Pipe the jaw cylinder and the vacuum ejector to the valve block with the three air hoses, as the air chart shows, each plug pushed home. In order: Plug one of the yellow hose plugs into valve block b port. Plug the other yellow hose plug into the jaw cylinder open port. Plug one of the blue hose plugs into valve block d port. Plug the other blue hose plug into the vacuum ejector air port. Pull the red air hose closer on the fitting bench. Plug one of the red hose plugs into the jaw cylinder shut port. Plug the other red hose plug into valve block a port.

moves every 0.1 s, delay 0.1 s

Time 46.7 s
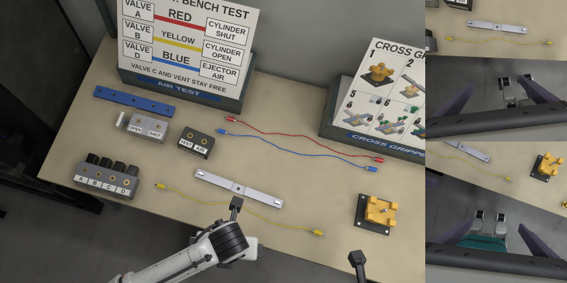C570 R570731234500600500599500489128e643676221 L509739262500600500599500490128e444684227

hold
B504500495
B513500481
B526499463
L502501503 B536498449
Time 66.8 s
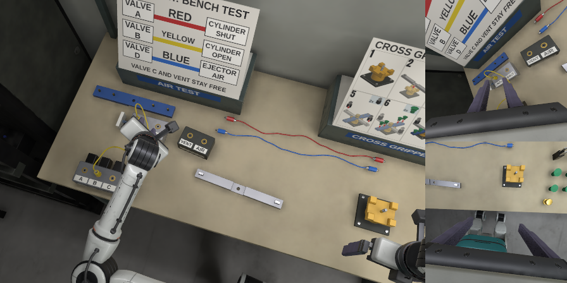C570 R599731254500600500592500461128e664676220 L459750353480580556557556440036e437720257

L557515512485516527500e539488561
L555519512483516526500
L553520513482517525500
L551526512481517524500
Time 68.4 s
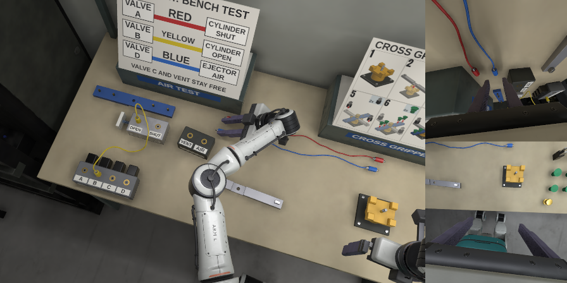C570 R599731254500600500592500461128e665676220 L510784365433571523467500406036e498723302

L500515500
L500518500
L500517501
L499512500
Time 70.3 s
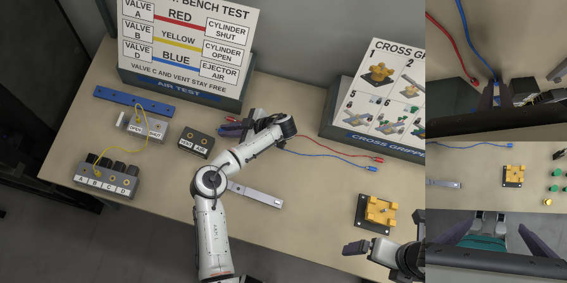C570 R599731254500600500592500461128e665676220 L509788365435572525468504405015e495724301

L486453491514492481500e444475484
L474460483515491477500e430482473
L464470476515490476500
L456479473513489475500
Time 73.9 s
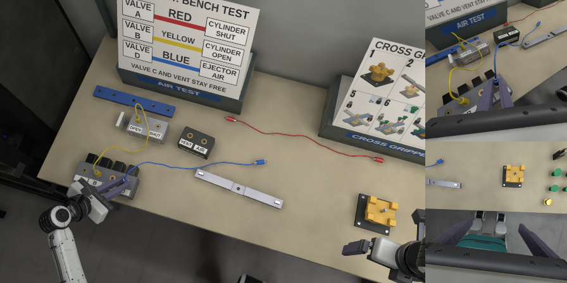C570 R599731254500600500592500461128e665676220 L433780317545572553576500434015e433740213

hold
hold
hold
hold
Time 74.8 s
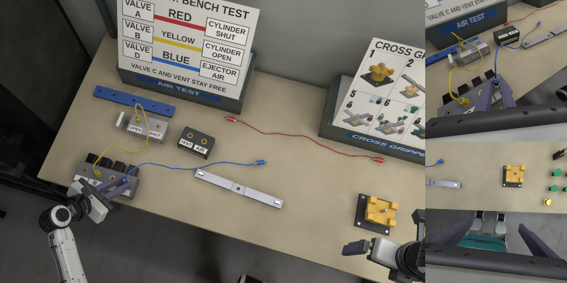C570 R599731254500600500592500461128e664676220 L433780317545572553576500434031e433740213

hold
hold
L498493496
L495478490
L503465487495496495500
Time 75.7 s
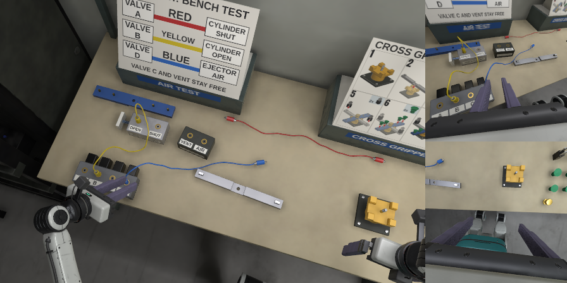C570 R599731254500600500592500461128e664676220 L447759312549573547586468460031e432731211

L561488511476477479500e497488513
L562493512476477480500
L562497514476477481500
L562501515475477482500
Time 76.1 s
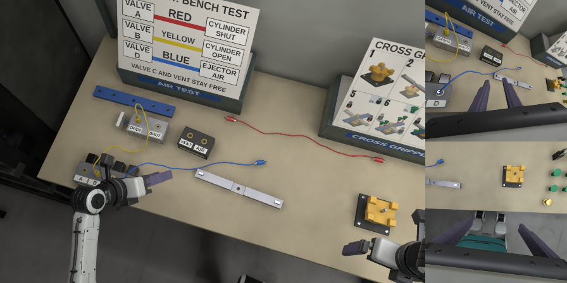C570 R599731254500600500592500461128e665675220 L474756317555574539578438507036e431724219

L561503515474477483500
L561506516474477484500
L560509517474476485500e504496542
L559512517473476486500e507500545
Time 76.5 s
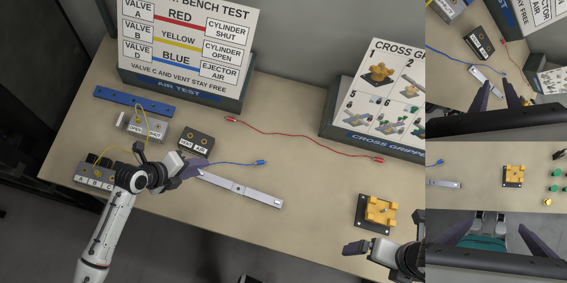C570 R599731254500600500592500461128e665675220 L501758324561574529551435557036e431719236

L559514517473477487500e511502548
L558518517473477488500
L556522517472476488500
L551528517472476489500
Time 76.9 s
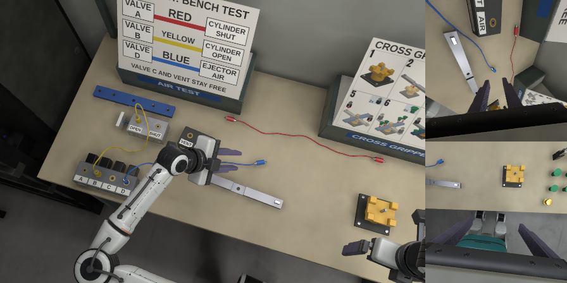C570 R599731254500600500592500461128e664676220 L527766331566573520514462592036e438721257

L546534516473478491500
L535537512477481493500
L520535508483486495500
L508526504490491497500
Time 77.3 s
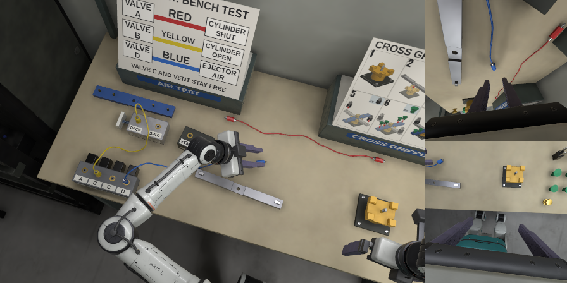C570 R599731254500600500592500461128e665676220 L543781336569571513485497599036e446726271

L501512502
hold
hold
hold
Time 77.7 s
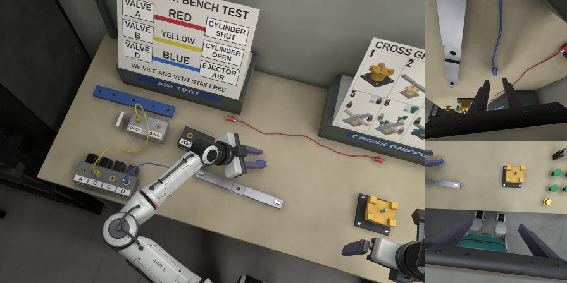C570 R599731254500600500592500461128e665676220 L543784336569571513482500598036e446726272

hold
L501508500
L501515500
L500518500
L500517501
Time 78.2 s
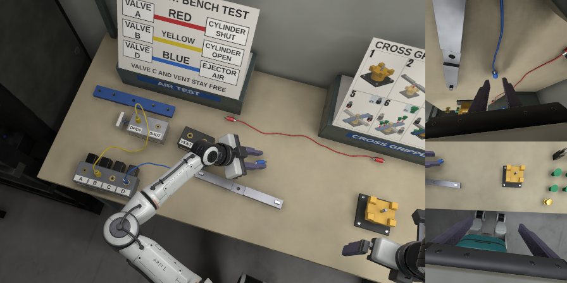C570 R599731254500600500592500461128e665676220 L543788336569571513482500598036e447728272

L500512501
L500506500
L500503500
hold
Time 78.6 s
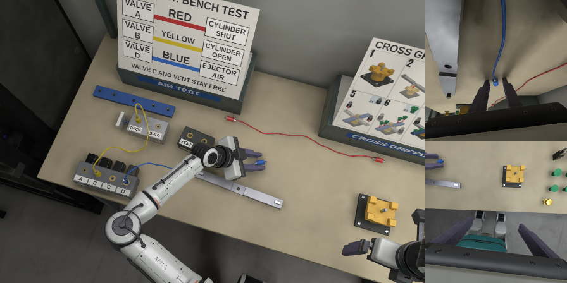C570 R599731254500600500592500461128e665676220 L543793336569571513482500598036e447728273

hold
L500501500500500500464
hold
hold
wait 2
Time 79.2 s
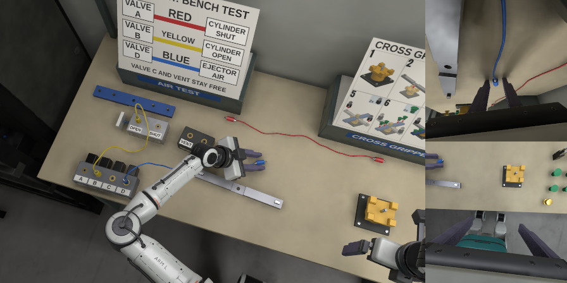C570 R599731254500600500592500461128e665676220 L543793336570570513482500598017e447728273

hold
hold
hold
L498488501504503502500
L495474501510506503500
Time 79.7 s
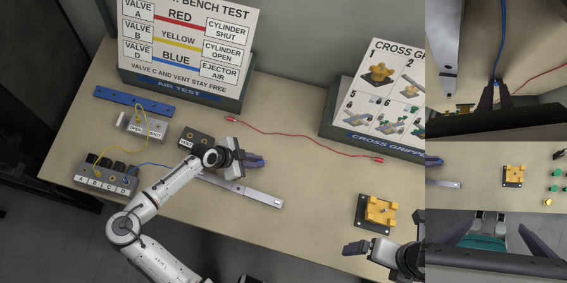C570 R599731254500600500592500461128e665676220 L543793336569571513482499598015e447728272

L491468502519512506500
L487470503526519510500
L483474504529521512500
L480477504529522513500
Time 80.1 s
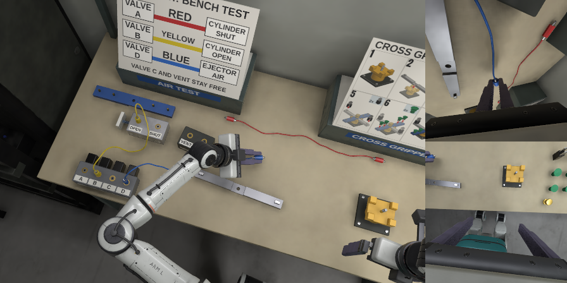C570 R599731254500600500592500461128e665676220 L538779338565573522506467594015e443724267

L478479505528522514500
L476481506528522515500
L473484507527522516500
L472486507526522517500
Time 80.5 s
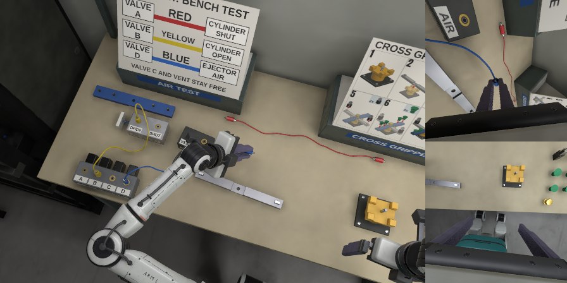C570 R599731254500600500592500461128e665676220 L528770340558574534544437564015e439722260

L472489507525522519500
L471491508525522520500
L470494508524522520500
L470497509523522521500e493499484
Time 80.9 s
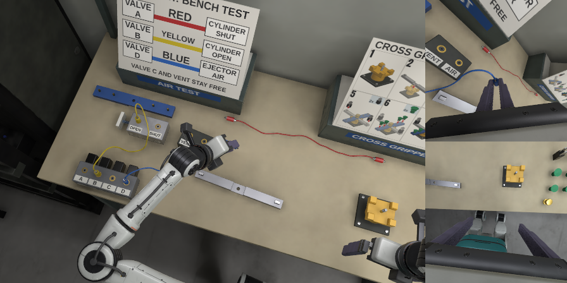C570 R599731254500600500592500461128e665676220 L515766343549575545577439518015e436720253

L470500509522522523500e494500486
L470503510522521524500e495500487
L472508511521521525500
L475514511519520524500
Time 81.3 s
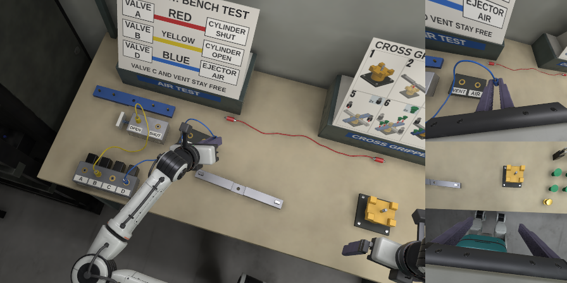C570 R599731254500600500592500461128e665676220 L502766347540573555592471473015e434719247

L482521510513515518500
L490523508508509511500
L496515505504504506500
hold
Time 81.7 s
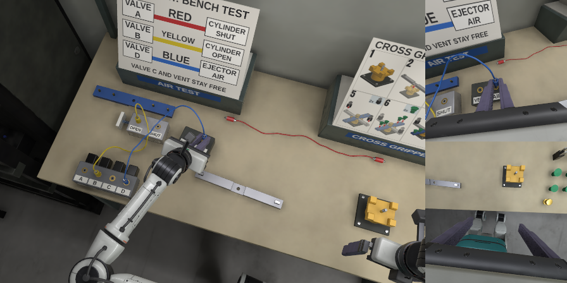C570 R599731254500600500592500461128e665676220 L495775351534572560588499452015e434719246

hold
hold
L500500500
hold
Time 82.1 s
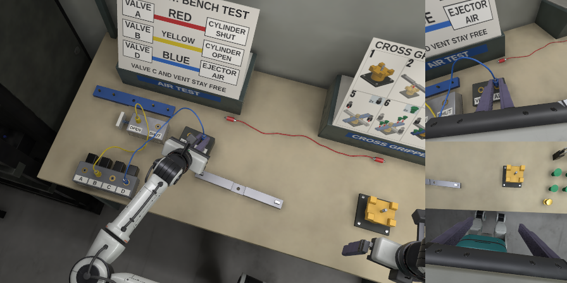C570 R599731254500600500592500461128e665676220 L495775351533572561588500452015e434719247

hold
L500504500
L500507500
L500508500
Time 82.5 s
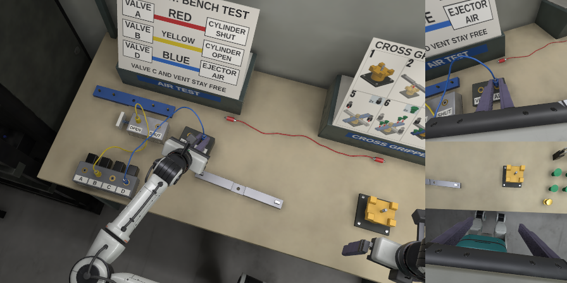C570 R599731254500600500592500461128e665676220 L495776351533572561588500452015e434719247

L500507500
L500509500
L500513499
L500517499
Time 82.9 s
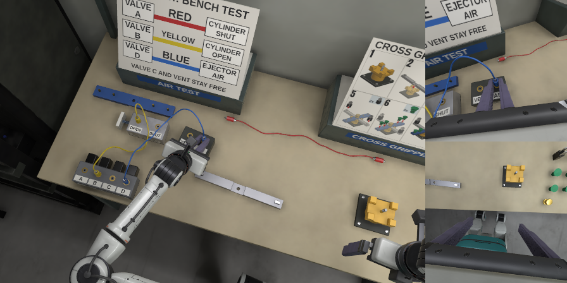C570 R599731254500600500592500461128e664676220 L495778351533571562588501452015e434719247

L499521498
L499520498
L499515498
L500508499
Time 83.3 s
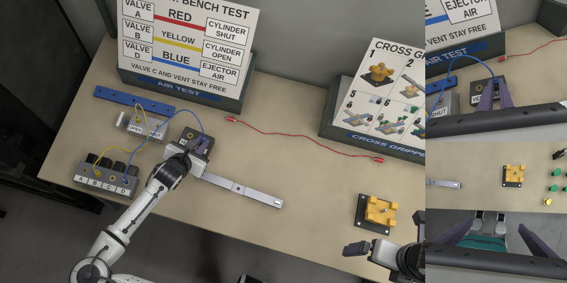C570 R599731254500600500592500461128e665676220 L495780351534569563588501452015e433719246

L500502500
L501501500
hold
L500500500
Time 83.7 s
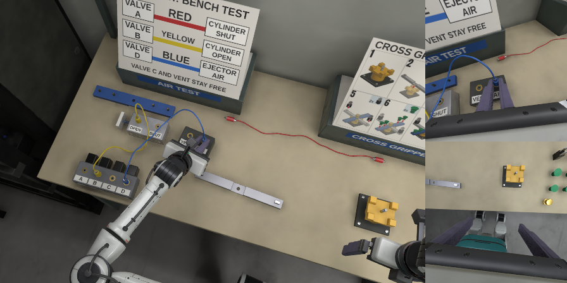C570 R599731254500600500592500461128e665676220 L495780351533572561588500452015e434719247

hold
hold
L500500500500500500516
hold
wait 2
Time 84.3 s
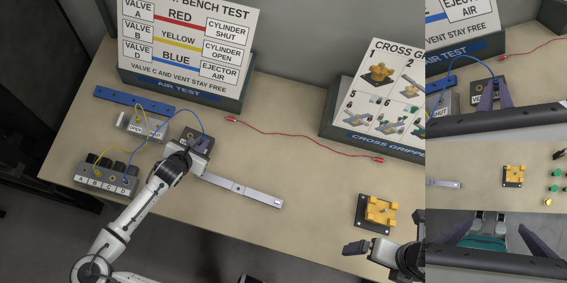C570 R599731254500600500592500461128e665676220 L495780351533572561588500452015e434719247

hold
hold
L500499498
L495490487
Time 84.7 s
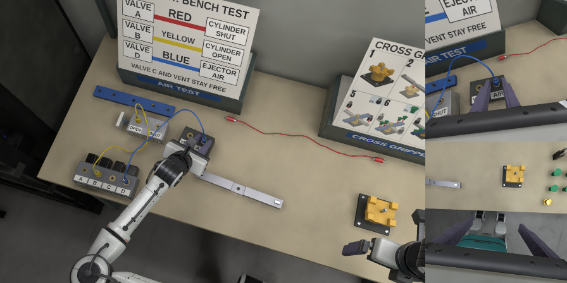C570 R599731254500600500592500461128e665676220 L495780351533572561588500452031e434719247

L492480476500501502500e493498474
L499473475503507513500e496500482
L510473483505513526494
L520480498504515533500
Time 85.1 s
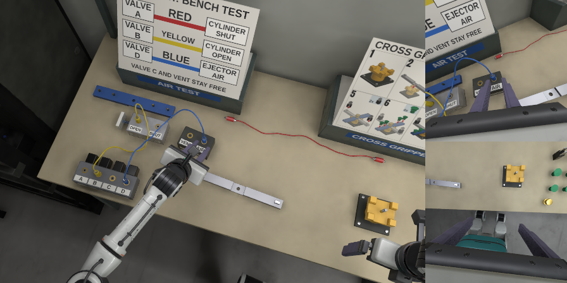C570 R598731254500600500592500461128e664676220 L495770342525575561580519444031e432718241

L527487511503516535500
L531494519501517535500
L531498522499518534500
L530502523497518533500
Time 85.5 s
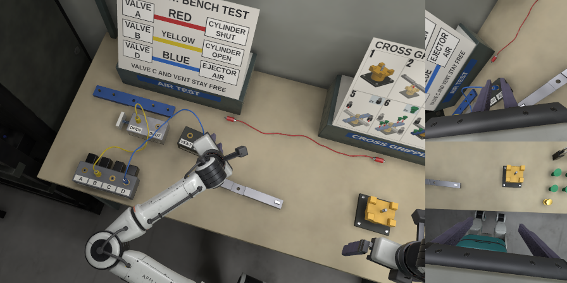C570 R599731254500600500592500461128e664676220 L509766350496581559537555425025e445723270

L529505523495518533500e554505558
L528509523493518533500e558501550
L526510524491518533500e558499541
L525514523489517532500e561499534
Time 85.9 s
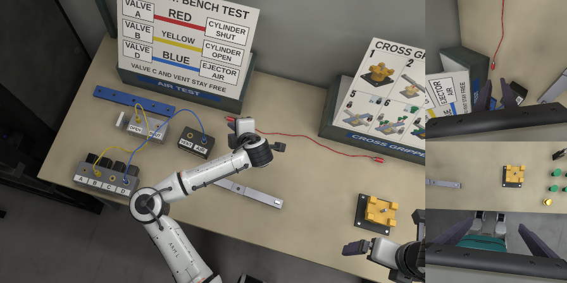C570 R599731254500600500592500461128e664676220 L520769359474581553492553416025e469724292

L523517523487517531500e562499527
L521521523484517530500e562498520
L518524521483516528500
L514526517485514523500
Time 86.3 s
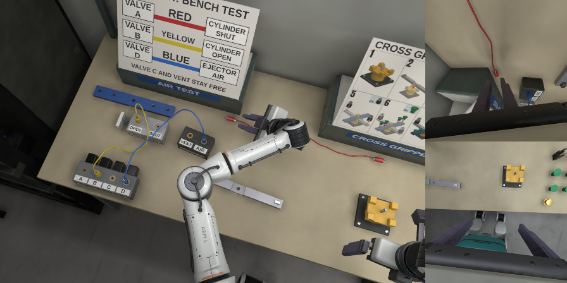C570 R599731254500600500592500461128e664676220 L529778369450575544453519414025e498724302

L509527513487511517500
L504518508493506509500
L501507503498502503500
hold
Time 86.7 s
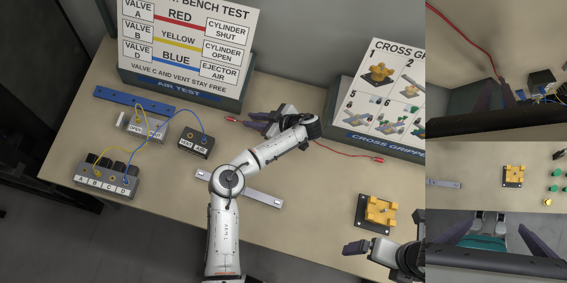C570 R599731254500600500592500461128e664676220 L532785372441571540443499418025e511727302

hold
hold
hold
hold
L499501500
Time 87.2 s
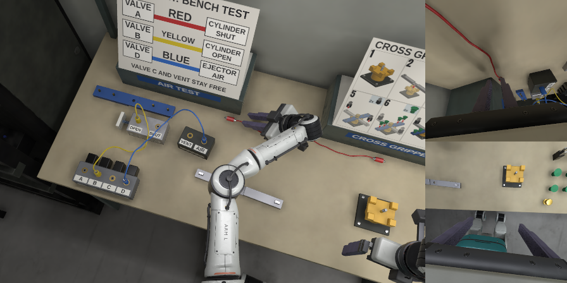C570 R599731254500600500592500461128e664676220 L532785372442571540443500418025e510727302

hold
hold
hold
L500514500
L500525499
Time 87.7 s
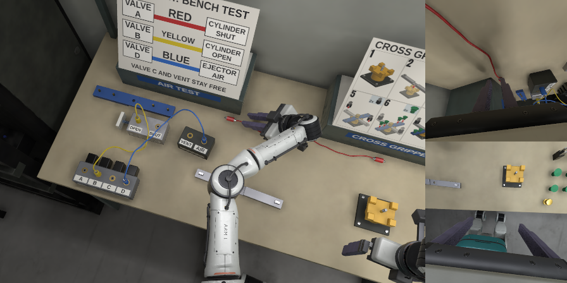C570 R599731254500600500592500461128e664676220 L531786372442571540443500418025e510728302

L500521499
L501509500
L500503500
hold
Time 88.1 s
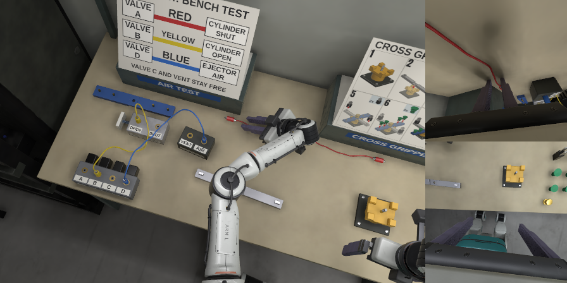C570 R599731254500600500592500461128e664676220 L531793372442570540443500418025e511731302

hold
L500503500500500500476
hold
hold
L500503500499500499500
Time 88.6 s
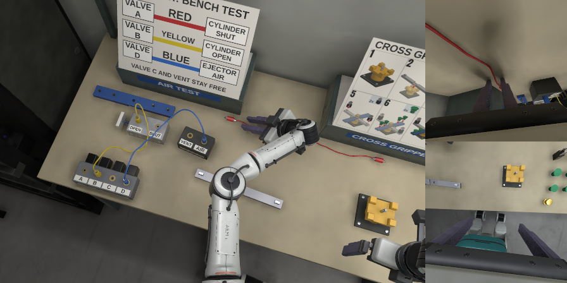C570 R599731254500600500592500461128e664676220 L531793372441570541443500418025e511731302

hold
hold
hold
hold
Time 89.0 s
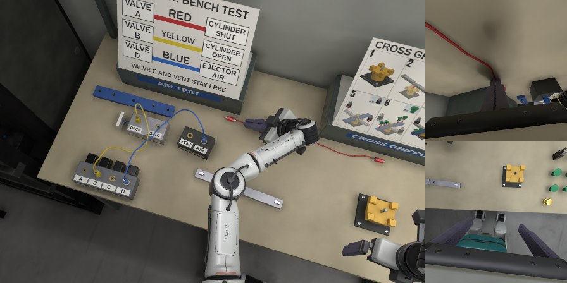C570 R599731254500600500592500461128e664676220 L532793372442571540443500418002e511731302

L507499491
L515495481
L520496476
L519500477
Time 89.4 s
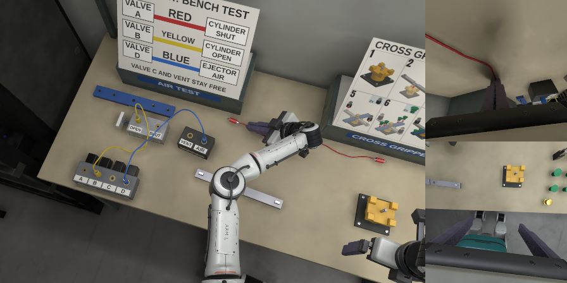C570 R599731254500600500592500461128e664676220 L536792367442571541443500418002e512731302

L511503486
L504501496
hold
hold
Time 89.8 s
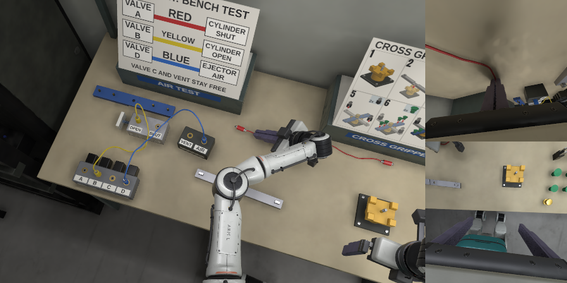C570 R599731254500600500592500461128e664676220 L540792362442571540443500418002e513732302

hold
hold
hold
hold
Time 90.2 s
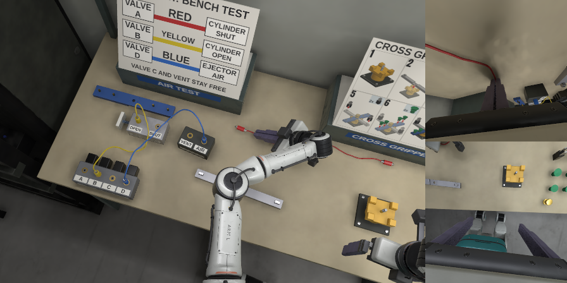C570 R599731254500600500592500461128e664676220 L540792362442571540443500418002e513732302

hold
hold
hold
hold
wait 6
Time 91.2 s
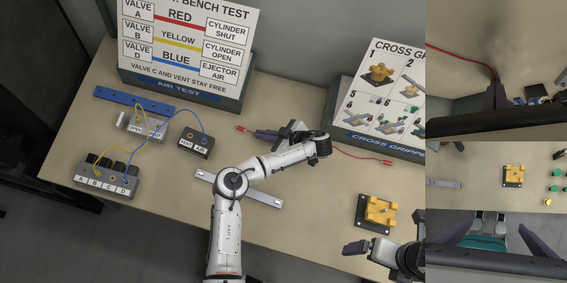C570 R599731254500600500592500461128e664676220 L540792362442571540443500418002e513732302

L500500500500500500534
hold
hold
hold
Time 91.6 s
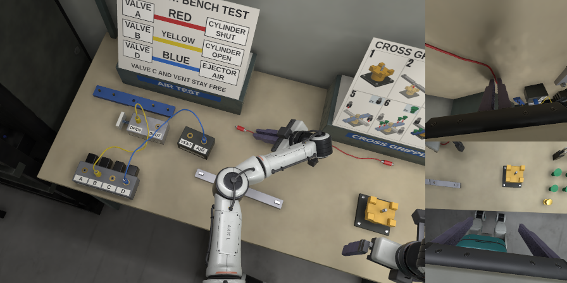C570 R599731254500600500592500461128e664676220 L540792362442571540443500418030e513732302

hold
hold
L499497500
L496487501500499500500
L491478504500498500500
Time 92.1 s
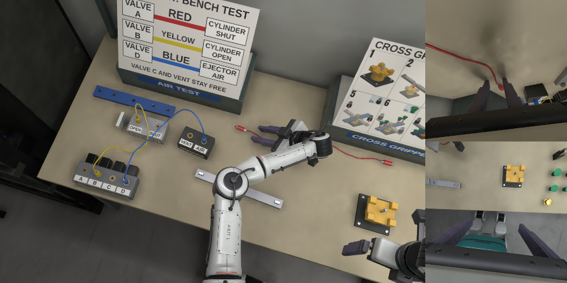C570 R599731254500600500592500461128e664676220 L540791362442571540443500418036e512731302

L480477509500496500500
L471484512500494500500e486488501
L471497512500495500500
L479505509500496500500
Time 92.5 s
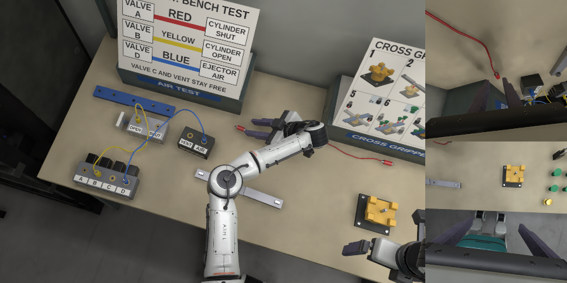C570 R599731254500600500592500461128e664676220 L530783366439571536449500414036e507726302

L489505504
L497501501
hold
hold
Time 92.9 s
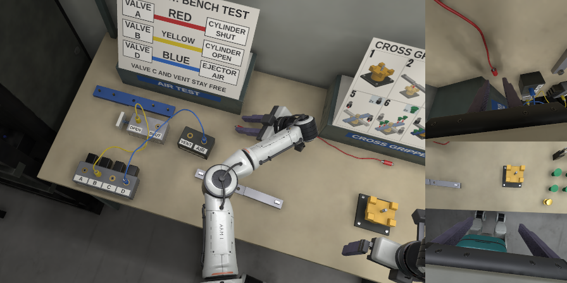C570 R599731254500600500592500461128e664676220 L526784367439571535451500413036e506727302

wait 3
L501500500
hold
hold
L500507500
L501515500
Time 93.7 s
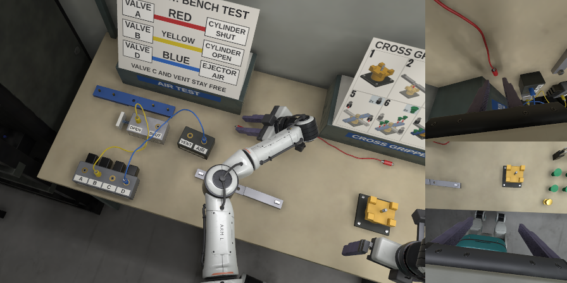C570 R599731254500600500592500461128e664676220 L526785368439571535451500413036e506728302

L501519500
L501517500
L500512500
L500506500
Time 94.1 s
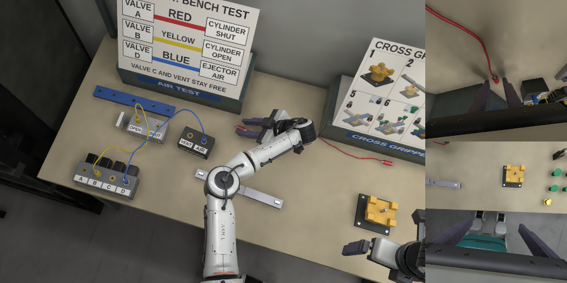C570 R599731254500600500592500461128e664676220 L527792367438571534451500413036e508731302

L500503500
hold
L500502500500500500464
hold
hold
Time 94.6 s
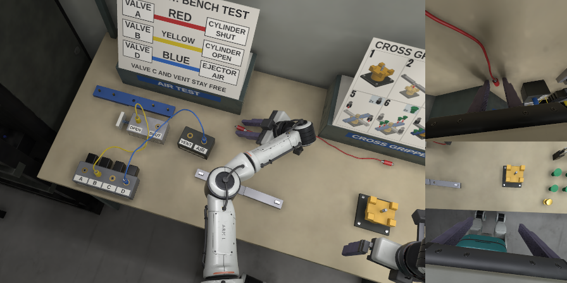C570 R599731254500600500592500461128e664676220 L527793367438570535451500413036e508731302

hold
hold
L500502500
hold
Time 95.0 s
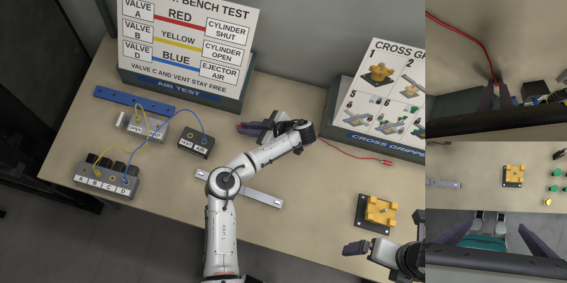C570 R599731254500600500592500461128e664676220 L527793367438570535451500413015e508731302

hold
L498486500503496498500
L496469500508491495500
L492458500516483490500
L488456499522476486500
